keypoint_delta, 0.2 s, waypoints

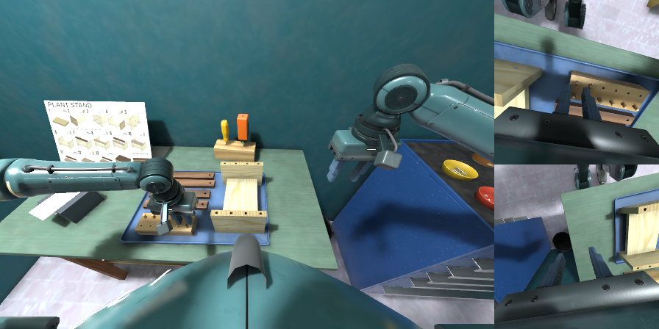R 237 308 267, 0 100 1, -100 0 -1, 46. L -192 476 235, 1 100 1, -100 1 3, 20. Base. Head 0 45. Camera 558, 0 71 71, 100 0 0

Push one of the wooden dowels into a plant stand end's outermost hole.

R500500500 L498504500 B500500500
